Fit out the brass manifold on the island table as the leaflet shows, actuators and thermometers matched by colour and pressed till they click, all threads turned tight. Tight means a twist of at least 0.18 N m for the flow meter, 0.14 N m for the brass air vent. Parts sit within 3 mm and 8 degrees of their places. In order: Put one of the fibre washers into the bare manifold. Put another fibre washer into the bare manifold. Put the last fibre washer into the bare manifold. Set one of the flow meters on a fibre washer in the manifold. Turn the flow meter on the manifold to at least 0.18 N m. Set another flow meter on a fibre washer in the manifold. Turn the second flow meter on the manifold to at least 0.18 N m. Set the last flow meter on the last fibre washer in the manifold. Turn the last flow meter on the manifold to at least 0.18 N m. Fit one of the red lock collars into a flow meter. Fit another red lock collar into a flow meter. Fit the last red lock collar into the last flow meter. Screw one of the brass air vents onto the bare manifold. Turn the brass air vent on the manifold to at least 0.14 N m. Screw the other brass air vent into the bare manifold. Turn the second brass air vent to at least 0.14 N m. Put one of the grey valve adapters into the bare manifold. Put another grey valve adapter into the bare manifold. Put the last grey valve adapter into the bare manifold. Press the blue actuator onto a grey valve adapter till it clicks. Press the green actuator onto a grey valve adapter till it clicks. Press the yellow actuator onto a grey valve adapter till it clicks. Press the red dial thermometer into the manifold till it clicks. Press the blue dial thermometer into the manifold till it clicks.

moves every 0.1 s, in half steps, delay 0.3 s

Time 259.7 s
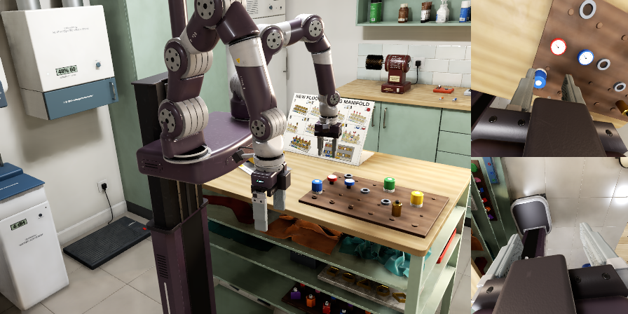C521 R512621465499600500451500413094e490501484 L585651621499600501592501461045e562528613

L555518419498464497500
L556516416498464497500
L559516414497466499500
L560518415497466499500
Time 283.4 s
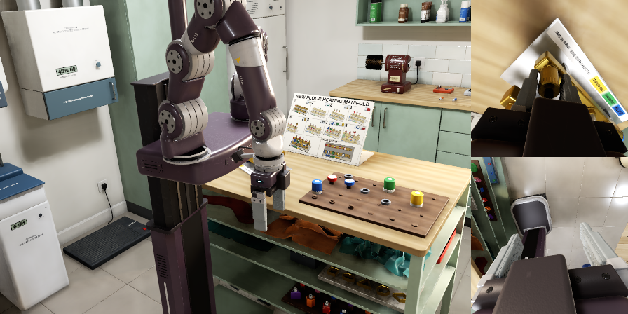C521 R512621465499600500451500413094e490500484 L520665674500600500409500542029e516541653

L499498498500538500500
L499498498500580500500
L499498498500602500500
L499498498501608502500
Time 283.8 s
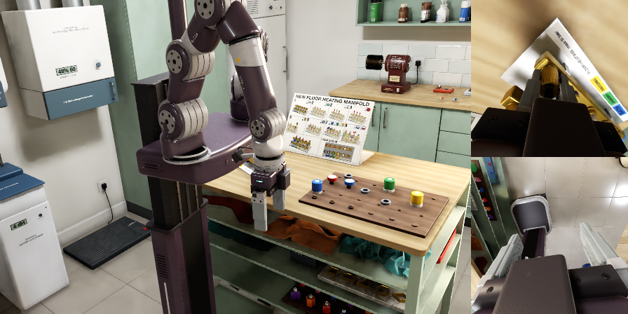C521 R512621465499600500451500413094e490500484 L520665674500600500419500559029e516541653

L497498499501610502500
L497498499501610502500
L498498501501610502500
L498498501501610502500
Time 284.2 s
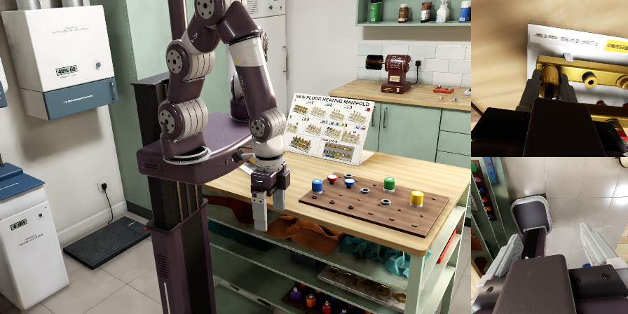C521 R512621465499600500451500413094e490500484 L520665674501600500477500597029e516541653

L498498501501610502500
L498498501502610503500
L498498501504610502500
L499498503503610501500
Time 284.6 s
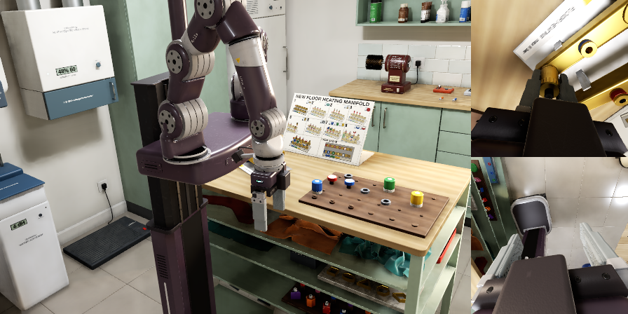C521 R512621465499600500451500413094e490500483 L520665673501600499556500583029e516541653

L499498503501608502500
L499498503501608502500
L499498503503610501500
L499498503503610501500
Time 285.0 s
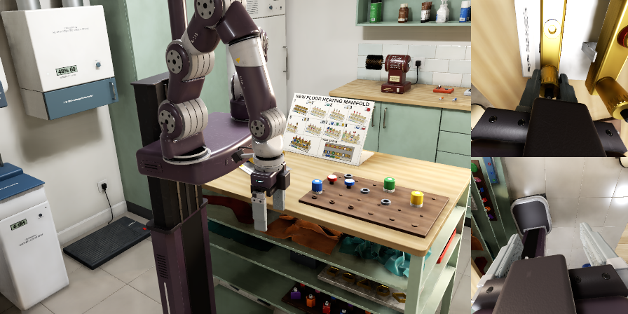C521 R512621465500600500451500413094e490500484 L520665673500600499600500506029e516541653

L499498503503610501500
L501498502503608501500
L501498502503608501500
L501498502503610501500
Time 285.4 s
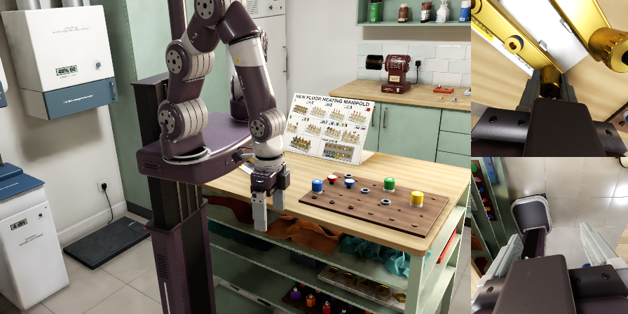C521 R512621465500600500451500413094e490500484 L520665673500600499572499431029e516541654

L501498502503610501500
L501498502503610501500
Re500498500 L501498502503608501500e500502493
L501498502503608501500
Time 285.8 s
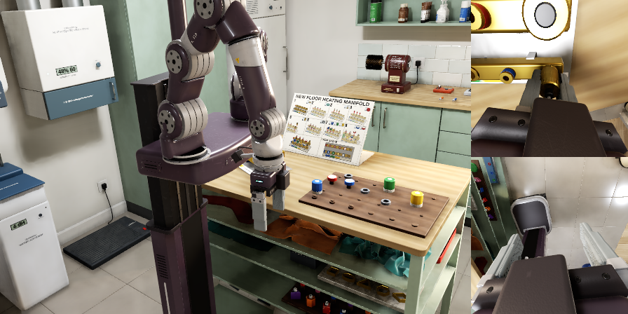C521 R512621465500600500451500413094e490500484 L520665673500600499508499400029e516541654

L501498502503610501500
L502498499503610501500
L502498499503610501500
L502498499502606499500
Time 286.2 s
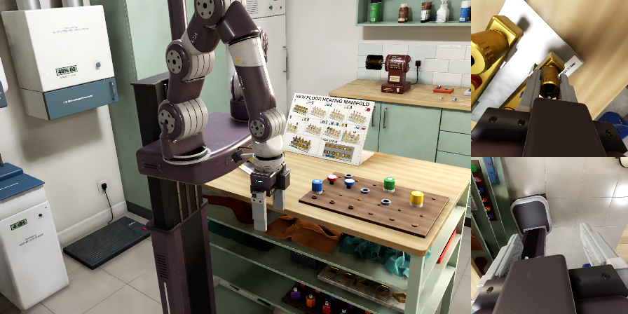C521 R512621465500600500451500413094e490500483 L520665674500600499433499426029e516541653

L500498500502572499500
L500498500502530499500
hold
hold
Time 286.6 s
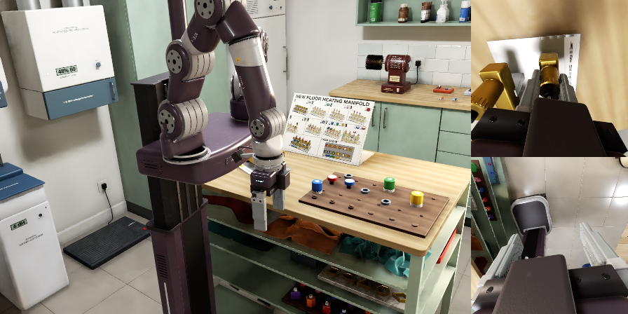C521 R512621465500600500451500413094e490500483 L520665674500600499401500488029e516541654

L500498500502498499510
L500498500502498499508
L501498497502496499500
L501498497500466500500
